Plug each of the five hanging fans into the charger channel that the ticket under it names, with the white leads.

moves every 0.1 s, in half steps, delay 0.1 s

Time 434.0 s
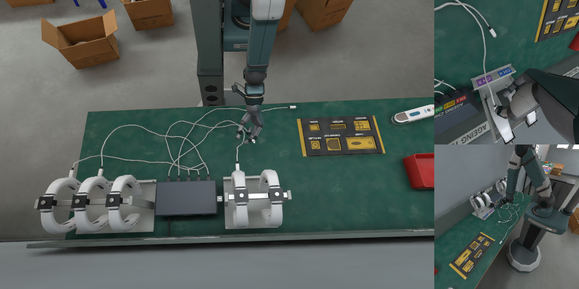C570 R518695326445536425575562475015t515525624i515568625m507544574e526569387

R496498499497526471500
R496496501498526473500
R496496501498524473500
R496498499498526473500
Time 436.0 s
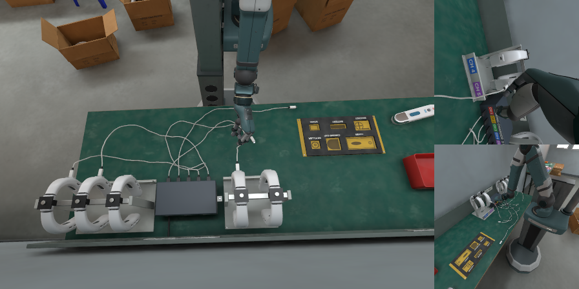C570 R512695327460587469539486409015t515525624i515568625m507544574e520567391

R490498501495526472500
R490500501496524474500
R489500499494524473500
R491500499494524475500
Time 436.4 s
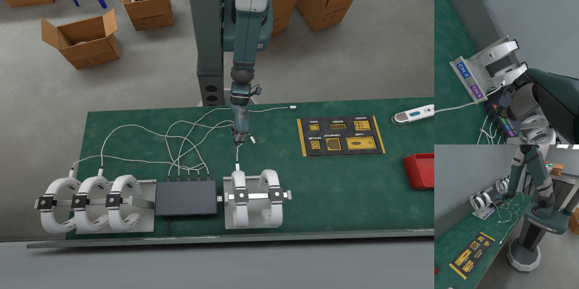C570 R510695327475593473514476404015t515525624i515568625m507544574e518567391

R494500500497514484500
hold
hold
R500498500500500500500
R500498500499502498500
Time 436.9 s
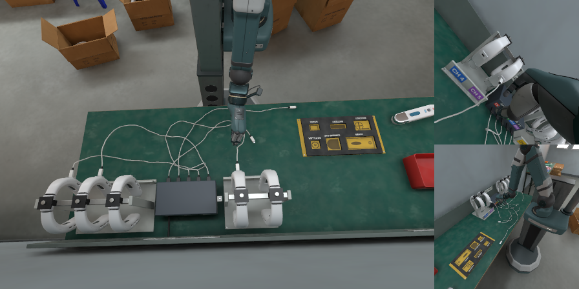C570 R510695327480594473507474404015t515525624i515568625m507544574e518567391

R496500501496510489500
R492502500495520478500
R490500501494524473500
R490500501493526471500
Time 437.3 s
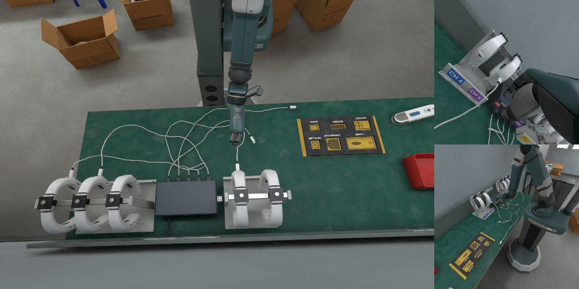C570 R509696327486595472497472404015t515525624i515568625m507544574e517568390

R490500501493526471500
R490500501494524473500
R490502501492524473500
R490502503491524471500
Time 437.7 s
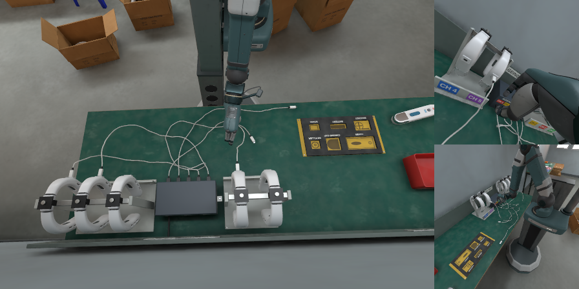C570 R507695327502595468471470409015t515525624i515568625m507544574e515569389

R490502503491524471500
R490500503492524473500
R490502503493524471500
R490502503491524471500
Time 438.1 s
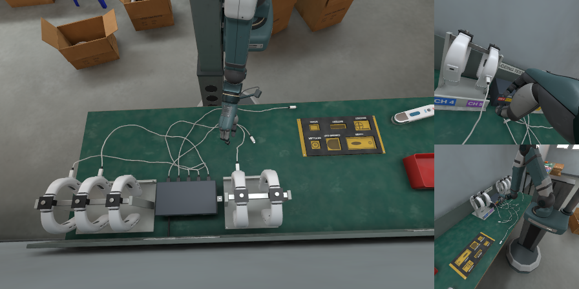C570 R506696327515591461449473418015t515525624i515568625m507544574e513570388

R490502501491524471500
R490502503491524471500
R492502502491522471500
R492504502491522471500
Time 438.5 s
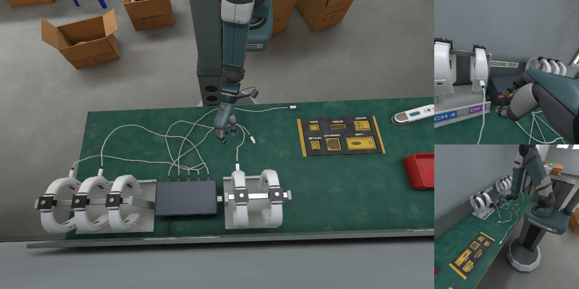C570 R505696327525584453433480429015t515525624i515568625m507544574e512571386

R490504501491522471500
R490502503489522472500
R490502503489522472500
R492504502492520473500
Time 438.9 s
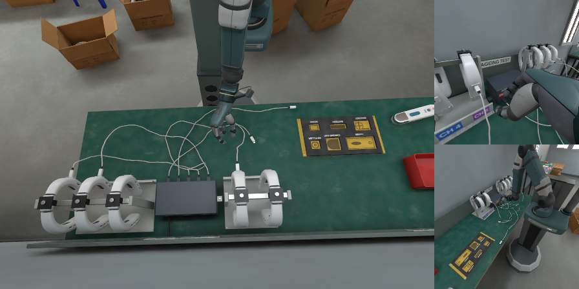C570 R503696328534573441417493444015t515525624i515568625m507544574e509574383

R496502501495512483500
hold
hold
R498500501500500500500
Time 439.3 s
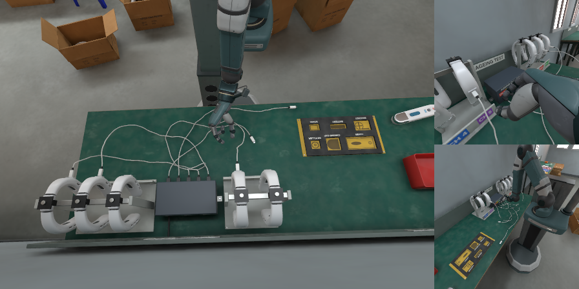C570 R503696328537567436413500451015t515525624i515568625m507544574e509575383

B506500502
R500500500 B518500507
B531500512
B542501517
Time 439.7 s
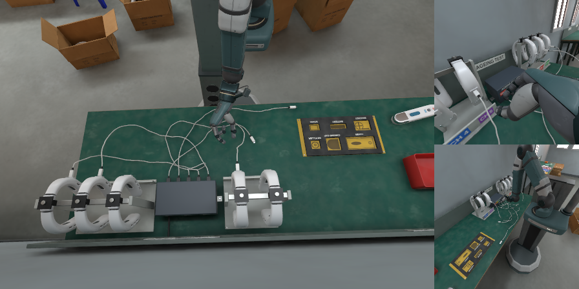C570 R508696327538567436414500450015t515525624i515568625m507544574e517575383

B552501521
B559501523
B563501523
B566502526
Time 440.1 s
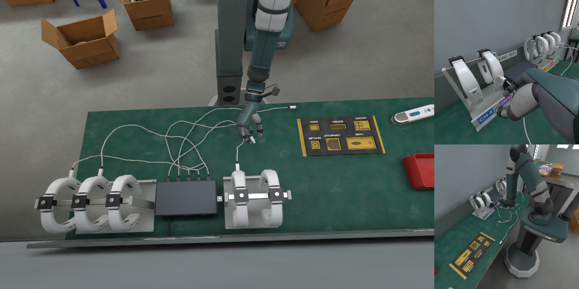C570 R538696328541567438417500445015t515525624i515568625m507544574e544575383

B566502526
B562501523
B556501519
R498500501 B548501519
